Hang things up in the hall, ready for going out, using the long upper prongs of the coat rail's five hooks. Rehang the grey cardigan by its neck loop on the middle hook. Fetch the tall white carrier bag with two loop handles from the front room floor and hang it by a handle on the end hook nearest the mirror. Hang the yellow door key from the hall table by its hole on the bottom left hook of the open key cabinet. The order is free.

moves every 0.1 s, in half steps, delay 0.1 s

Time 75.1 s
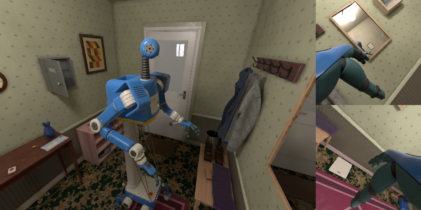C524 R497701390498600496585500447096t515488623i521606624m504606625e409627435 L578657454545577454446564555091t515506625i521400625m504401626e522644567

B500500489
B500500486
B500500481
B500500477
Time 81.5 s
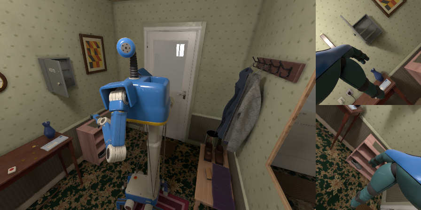C524 R439702565501600503408500538096t515488623i521606624m504606625e536623532 L369657489448577537562564454091t515506625i521400625m504401626e450642383

B501502481
B501501486
B500499490
B499498495
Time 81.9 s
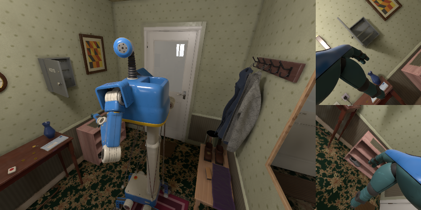C524 R442701564502600504410500543096t515488623i521606624m504606625e539622528 L369657492450577540560564452091t515506625i521400625m504401626e445643384

hold
hold
hold
hold
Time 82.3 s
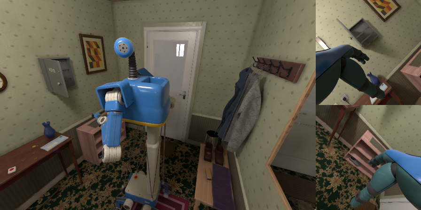C524 R443701566501600504410500544096t515488623i521606624m504606625e540622528 L370657494450577541559564451091t515506625i521400625m504401626e445643385

hold
hold
hold
hold
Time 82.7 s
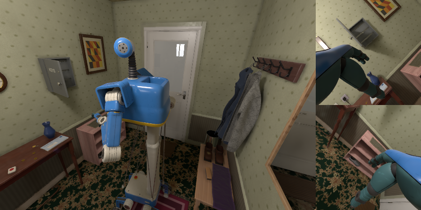C524 R443701565502600504410500544096t515488623i521606624m504606625e540622528 L369657494450577541559564451091t515506625i521400625m504401626e445643385

hold
L502500500 B501500500
B505502499
B512505498
B520509497
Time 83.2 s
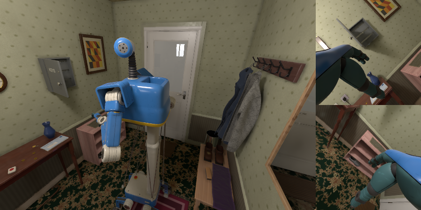C524 R443701565501600504410500544096t515488623i521606624m504606625e540622528 L369657494450577541559564451091t515506625i521400625m504401626e444643385

L496506496 B528512496
B536515494
R495500494 B543518493
B548521492
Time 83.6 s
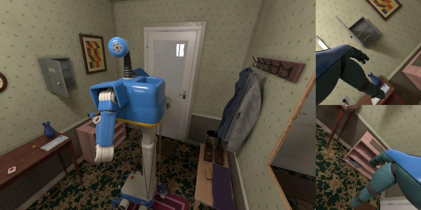C524 R433702564501600503411500545096t515488623i521606624m504606625e528622526 L358657494451577541558564450091t515506625i521400625m504401626e431643384

B554523492
B558524491
B562526490
B565527490
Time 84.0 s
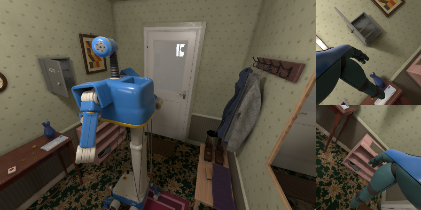C524 R411701562501600504412500547096t515488623i521606624m504606625e506622521 L334657493452577542557564449091t515506625i521400625m504401626e405643382

B567528490
B569528489
B568528489
B568528489
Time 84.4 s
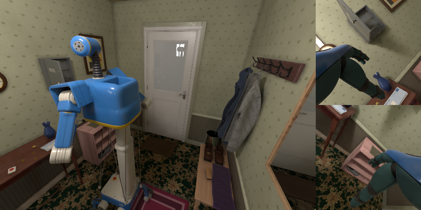C524 R383701560502600504413500549096t515488623i521606624m504606625e478622516 L305657493453577544556564447091t515506625i521400625m504401626e372643380

B565527490
B562526490
B558525491
B554523492
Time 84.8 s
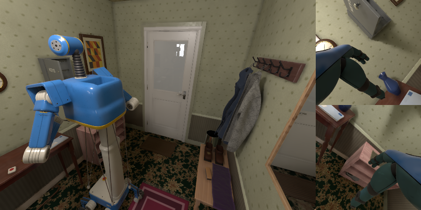C524 R356701558502600504415500552096t515488623i521606624m504606625e449622512 L275657494455577545554564446091t515506625i521400625m504401626e340643379

B549521492
B542518493
B535515494
B528512496
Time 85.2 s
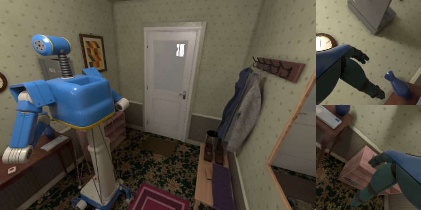C524 R336702557502600504416500554096t515488623i521606624m504606625e427623510 L254657495456577547553564445091t515506625i521400625m504401626e314643379

B521509497
B514506498
hold
hold
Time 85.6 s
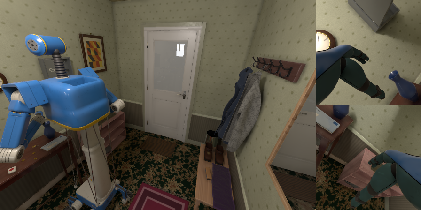C524 R326702558502600503416500555096t515488623i521606624m504606625e416625510 L243658497456577547552564444091t515506625i521400625m504401626e301643381

hold
hold
hold
hold
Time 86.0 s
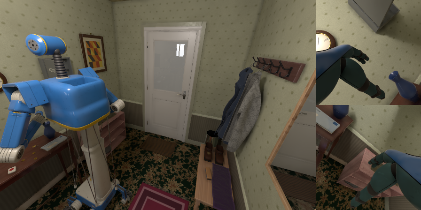C524 R327702558502600504416499555096t515488623i521606624m504606625e416624510 L245657496456576547552564444091t515506625i521400625m504401626e300643380

hold
hold
hold
hold
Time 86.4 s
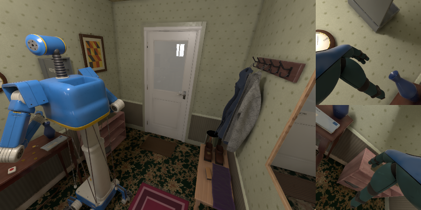C524 R326702558502600503416500555096t515488623i521606624m504606625e416624510 L243658497456577547552564444091t515506625i521400625m504401626e301643380

hold
L490498501498502498500t500489500i500512500m500511500
L476498502494506497500
L456496502487512493500t500490500i500510500m500511500
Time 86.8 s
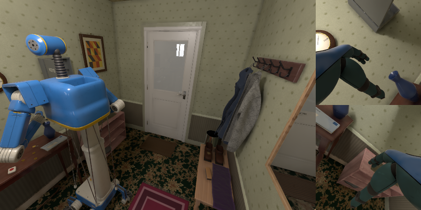C524 R326702558502600503416500555096t515488623i521606624m504606625e416624510 L244657497456577547552564443085t515504625i521403626m504403626e299643380

L440494503483516489500t500490500i500511500m500512500
L424492503477520488500t500490500i500511500m500512500
L416492503475522486500t500490500i500510500m500512500
L410490504473524486500t500491500m500506500
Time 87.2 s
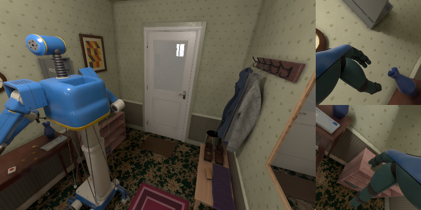C524 R326702558502600504416500555096t515488623i521606624m504606625e416624510 L233657497466585541549553431055t515489625i521419626m504420626e275633378

L412492506473524484500t500492500i500506500m500505500
L410490506473524484500t500496499i500506499m500503499
L414490505473524484500t500497500i500503500m500502500
L414488505473522486500t500493499i500505499m500503499
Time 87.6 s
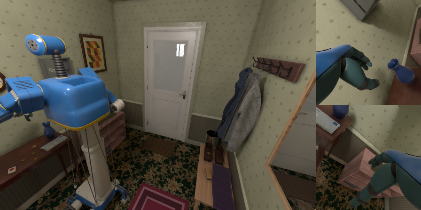C524 R326702558502600504416500555096t515488623i521606624m504606625e416624510 L214657497481594528540533415038t515480625i521427626m504427625e247608382

L414486505475520486500t500499500i500499500m499500500e435400562
L422486507477520488500m500499500e457446560
L436488508481518488500
L456492506485514491500
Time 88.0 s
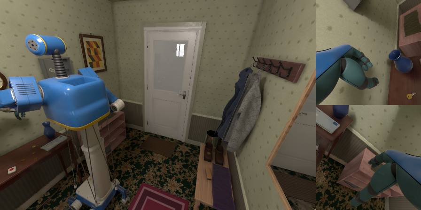C524 R326702558502600504416500555096t515488623i521606624m504606625e416624510 L196655497493599512529513405034t515477624i521429625m504428625e233589394

L472492502490510495500
L488496501
L500496500
L504496500500500500500
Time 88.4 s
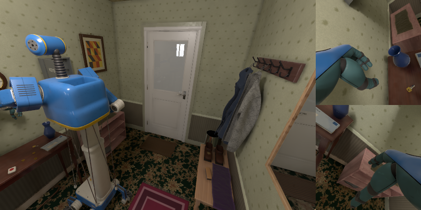C524 R326702558502600503416500555096t515488623i521606624m504606625e416624510 L189655498499600504522504403036t515478624i521428625m504428625e230588401

hold
L502498500
hold
R502504500 L502504500
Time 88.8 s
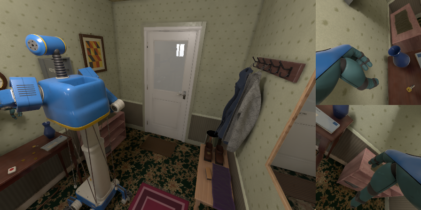C524 R326702558502600503416500555096t515488623i521606624m504606625e416624510 L189654498499600504522504403036t515478624i521428625m504428625e230588401

R502512500e500516500 L504512500e500514500
R502524500e500530500 L504524500e500526500
R502536500e500540500 L502534500e500538500
R502544500e498544500 L500542500e500544502
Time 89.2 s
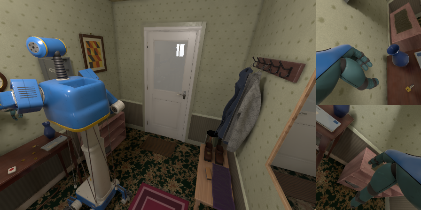C524 R326706558502600503416500555096t515488623i521606624m504606625e416627510 L189659498499600504522504403036t515478624i521428625m504428625e230591401

R500552500e496548500 L502552500e500550502
R502550500e498548500 L504550500e500550500
R502546500e500546500 L502544500e500548500
R502542500e500544500 L502540500e500544500
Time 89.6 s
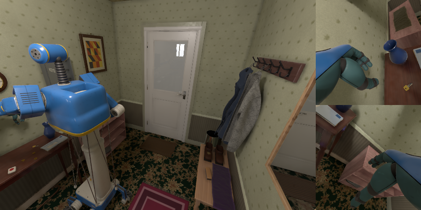C524 R326717558502600503416500555096t515488623i521606624m504606625e415637510 L189669498499600504522504403036t515478624i521428625m504428625e230601402

R502542500e498544500 L504540500e500544500
R502540500e500542500 L504538500e500542500
R502540500e500542500 L502540500e500542500
R502538500e500542500 L500538500e500542500
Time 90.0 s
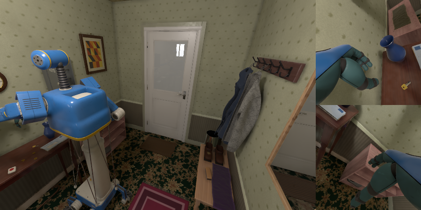C524 R326726558502600503416500555096t515488623i521606624m504606625e415646510 L189678498499600504522504403036t515478624i521428625m504428625e230610402

R502540500e500544500 L502538500e500542500
R502540500e500544500 L502540500e500544500
R502540500e500544502 L502540500e500542500
R502542500e500544502 L502542500e500544500
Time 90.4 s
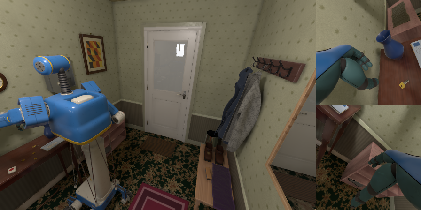C524 R326734558502600503416500555096t515488623i521606624m504606625e415655510 L189687498499600504522504403036t515478624i521428625m504428625e230619402

R502540500e500544500 L502538500e500542500
R502542500e500544500 L502540500e500544500
R502542500e500544500 L502540500e500544500
R502542500e500544500 L502540500e500544500
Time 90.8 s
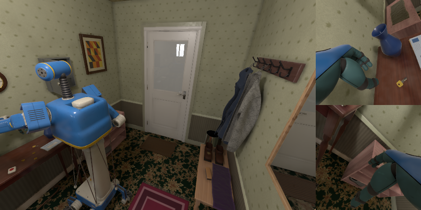C524 R326744558502600503416500555096t515488623i521606624m504606625e415664510 L189696498499600504522504403036t515478624i521428625m504428625e230628402

R500534500e502542500 L502534500e500542498
R500524500e504536500 L502522500e500532498
R502512500e502520500 L502510500
hold
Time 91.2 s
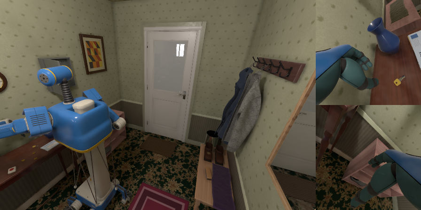C524 R326750558502600503416500555096t515488623i521606624m504606625e416672510 L189703498499600504522504403036t515478624i521428625m504428625e230636401

hold
hold
hold
hold
L504508500
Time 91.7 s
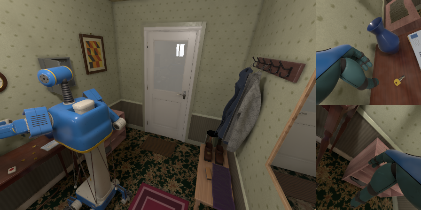C524 R326750558502600503416500555096t515488623i521606624m504606625e416673510 L189703498499600504522504403036t515478624i521428625m504428625e230637401

L506520501
L508538501500498500500
L508554503500494500500
L510570505500494500500
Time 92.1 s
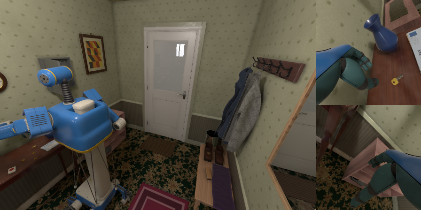C524 R326751558502600503416500555096t515488623i521606624m504606625e416673510 L190709498499600504523504403036t515478624i521428625m504428625e230639402

L512580505500494500500
L512582503500494502500
L508576503500494502500e508536517
L506564503500496500500
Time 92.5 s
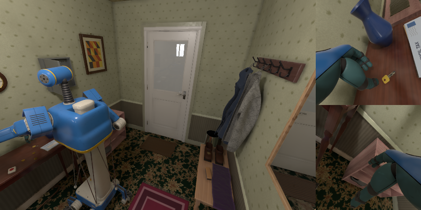C524 R326751558502600503416500555096t515488623i521606624m504606625e416673510 L192726499499600504527504404036t515478624i521428625m504428625e232648405

L506554503500496500500
L504542500
L504532500
L500518498
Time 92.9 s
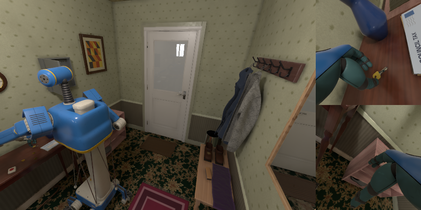C524 R326751558502600503416500555096t515488623i521606624m504606625e416673510 L192737499499600504529504405036t515478624i521428625m504428625e233654408

L502510500
L502504500
L502500500
hold
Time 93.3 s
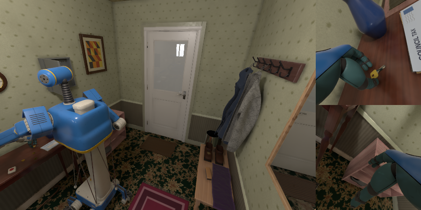C524 R326751558502600503416500555096t515488623i521606624m504606625e416673510 L192739500499600504529504405036t515478624i521428625m504428625e234656409

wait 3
L504496500
L506494497
L506492497
L504494498
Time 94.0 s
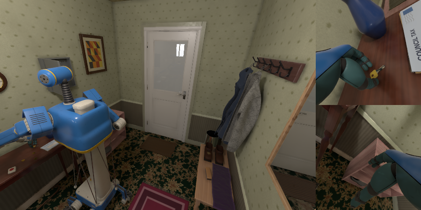C524 R326751558502600503416500555096t515488623i521606624m504606625e416673510 L193739499499600504529504405036t515478624i521428625m504428625e234656409

hold
hold
L500500502
L500504502
L498506502
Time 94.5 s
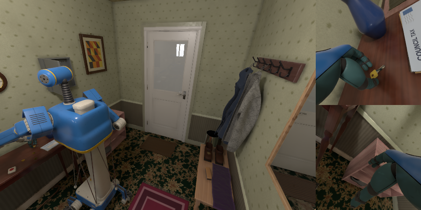C524 R326751558502600503416500555096t515488623i521606624m504606625e416673510 L193739499499600504529504405036t515478624i521428625m504428625e234656409

L498506502
L498506500
L500506500
hold
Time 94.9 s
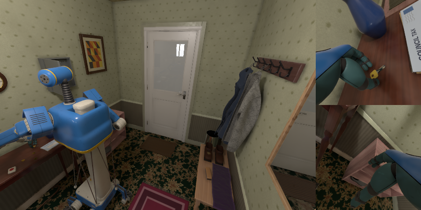C524 R326751558502600503416500555096t515488623i521606624m504606625e416673510 L192740500499600504529504405037t516479624i521428625m504428625e234656410

L500506500502502500500t498499500
hold
L502506498t498498500
Lt497498500
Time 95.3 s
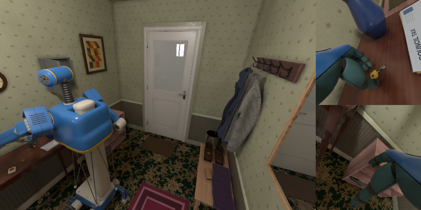C524 R326751558502600503416500555096t515488623i521606624m504606625e416673510 L192739500499600504529504404037t516480624i521428625m504428625e234657410

Lt498494500i500504500m500505500
L500504498t499494500
L500502500i500504500m500505500
L500502500t499494500i500504500m500505500
L500500500t499494499i500504500m500505500
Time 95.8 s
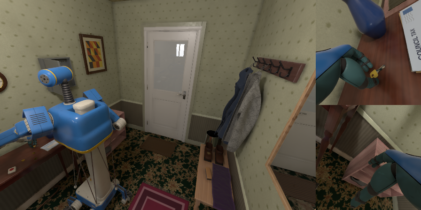C524 R326751558502600503416500555096t515488623i521606624m504606625e416673510 L192739499499600504529504404030t516477625i521432625m504432625e234656410

Lt499494499i500504500m500505500
Lt500494500i500505500m500505500
Lt500496500i500504500m500505500
Lt500496500i500505500m500505500
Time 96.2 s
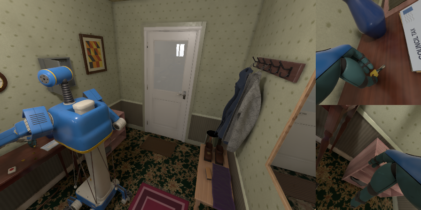C524 R326751558502600503416500555096t515488623i521606624m504606625e416673510 L192740499499600504529504404019t515472624i521437625m504438625e234656410

Lt500494500i500505500m500505500
Li500505500m500505500
Lt500494500i500505500m500505500
Lt500493500i500505500m500505500
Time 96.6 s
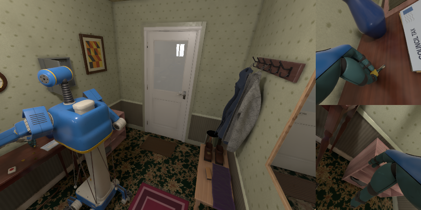C524 R326751558502600503416500555096t515488623i521606624m504606625e416673510 L192739499499600504529504404009t515467625i521443625m504445625e234656410

L502498502t500493500i500506500
Lt500493500
Lt500495498i500503499m500501499
L502500500t501493497i499504498m500502499
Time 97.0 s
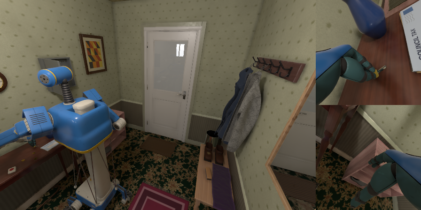C524 R326751558502600503416500555096t515488623i521606624m504606625e416673510 L192739500499600504529505404000t515461625i521447626m504449626e234656410

Lt501489495i499507496m500504498
hold
hold
hold
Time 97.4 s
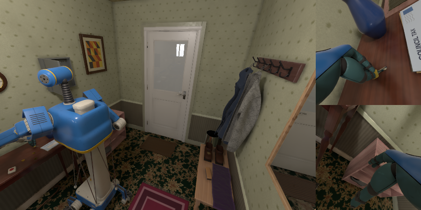C524 R326751558502600503416500555096t515488623i521606624m504606625e416673510 L192740500499600505529505404000t515460624i521447625m504449626e234657410

hold
hold
hold
L502500500
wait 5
L502496500
L502492500
L500488500
L500482500
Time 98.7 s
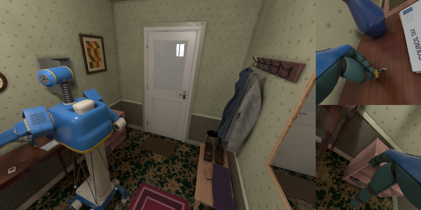C524 R326751558502600503416500555096t515488623i521606624m504606625e416673510 L192739500499600504529504404000t515460624i521447625m504449626e234656409

L502478498
L502474498
L502468500
L502462502
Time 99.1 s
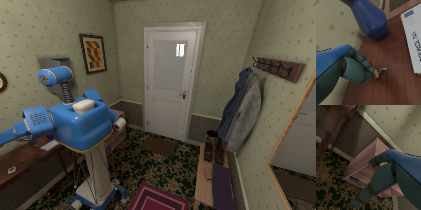C524 R326751558502600503416500555096t515488623i521606624m504606625e416673510 L192736499499600505529505404000t515460624i521447625m504449626e234654408

L502456500
L502454500
L502468500
hold
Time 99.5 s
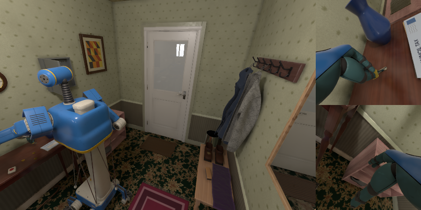C524 R326751558502600503416500555096t515488623i521606624m504606625e416673510 L192728500499600505529505404000t515460624i521447625m504449626e233650406

hold
hold
hold
L502488498502496502500
L504474496505494506500
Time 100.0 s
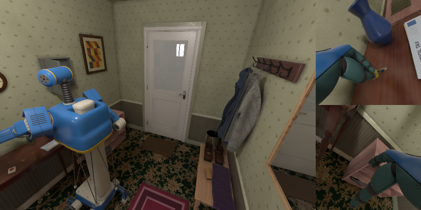C524 R326751558502600503416500555096t515488623i521606624m504606625e416673510 L192726500499600505529505404000t515460624i521447625m504449626e232650405

L503456494509490509500
L503444492513486511500
L503434490517482513500
L505430488519478516500
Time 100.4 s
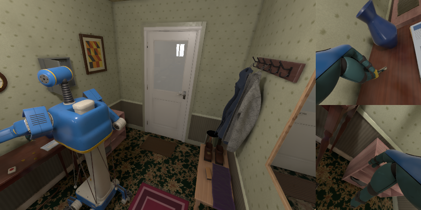C524 R326751558502600503416500555096t515488623i521606624m504606625e416673510 L192719499493599510535512407000t515460624i521447625m504449626e233647399

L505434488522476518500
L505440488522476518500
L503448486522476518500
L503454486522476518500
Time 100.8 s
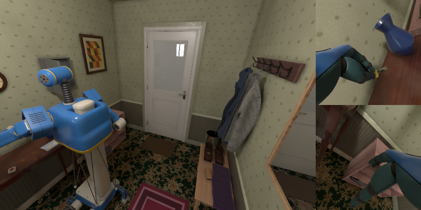C524 R326751558502600503416500555096t515488623i521606624m504606625e416673510 L192706497479595522547530417000t515460624i521447625m504449626e240652389

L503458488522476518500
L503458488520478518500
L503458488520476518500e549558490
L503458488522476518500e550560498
